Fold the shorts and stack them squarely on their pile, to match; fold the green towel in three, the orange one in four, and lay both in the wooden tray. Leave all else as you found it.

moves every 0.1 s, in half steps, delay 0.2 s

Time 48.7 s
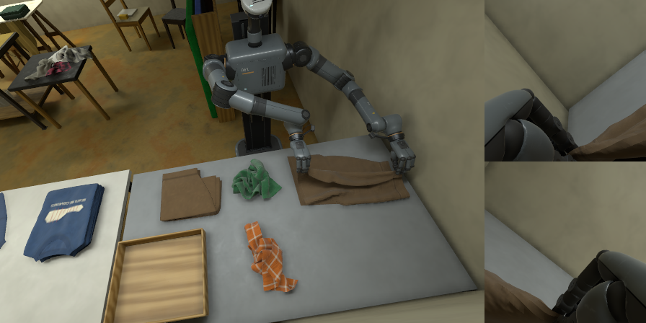C556 R550721384506589454511454412000t517535624i524550625m506551625r487548621e467643426 L652731381509587451485550585001t516466624i524448625m506448626r487452621e616701509

R495528535497502501500 L497516512
R495528535496502500500e513522501 L497514512498500499500
R495528535 L498514515
R495528535497502501500 L498516515498500499500
R495528535497502501500 L497514512
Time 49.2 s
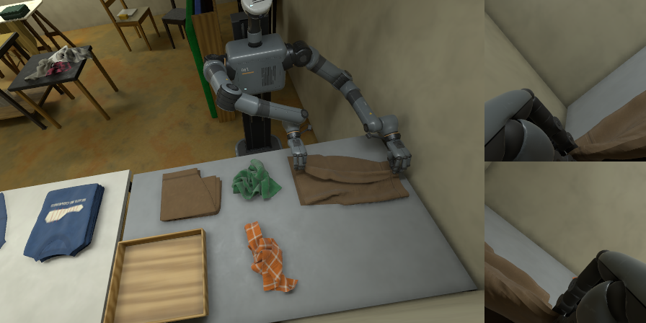C556 R548729393506587451510450414000t517535624i524550625m506551625r487548621e471648426 L651735385509586450485551585001t516466624i524448625m506448626r487452621e615703513

R495526535496502500500 L497514512497500501500
R495526535 L499514513
R495524532497502501500 L500514512
R496520526 L499510509498500499500
R496514518498500499500 L499506506
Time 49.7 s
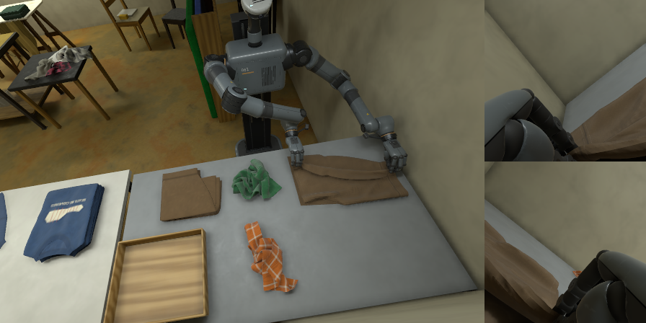C556 R547736401505586448508448415000t517535624i524550625m506551625r487548621e476653428 L651739388509585448484552584001t516466624i524448625m506448626r487452621e614705517

R497510512498500499500 L500504504
R499504506 L499502502
hold
R499500502
hold
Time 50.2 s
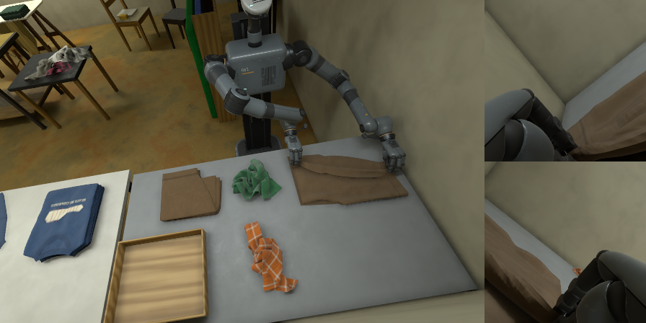C556 R546740406505585447508447416000t517535624i524550625m506551625r487548621e478656429 L651741389509585448485553583001t516466624i524448625m506448626r487452621e613706518

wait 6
Rt504532485i499483492m500492495r500503500 Lt505465484i498519491m500510494r500497500
Rt502511495i500502499m500508499r499515502 Lt502488495i500499499m500494498r499485502
R499500502502500501500t500485500i502525501m500521501r497533502 L499500502503500499500t501515500i502476501m500480499r497467502
R499500502504500500500t500473501i503529501m500530501r497530499 Lt501525500i503472500m500477500r497470499
Rt500472501i502524499m500524500r498519498 L499498502503500502500t501528500i502476499m500476499r498480498
R499498502503500499500t500485500i501513499m500512499 L499498502503500502500t500514499i501487498m500486499r499493498
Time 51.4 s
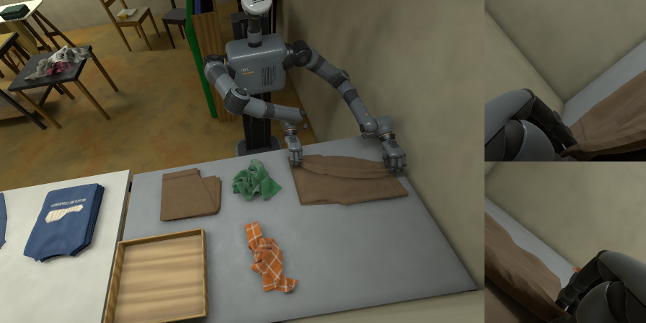C556 R546740406505585448508448415017t517531623i525564626m506565625r485571624e478656429 L651741390509585449485552584019t517470623i525435626m506434625r485429624e613706518

R498498503504500500500t500496499 L499498502504500500500t500504500i500495499m500494499
R499498502504500500500 L499498502504500500500i500499500
R501500503504500500500 L499498502504500500500
R501500503504500500500 L499498502504500500500
R499500502504500500500 L499498502
